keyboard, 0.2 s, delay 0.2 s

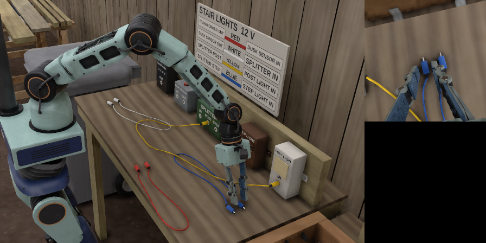R 215 901 1062, 19 94 -28, -83 0 -55, 28. Base. Camera 1778, 2 51 86, 100 -3 0

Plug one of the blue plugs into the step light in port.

-
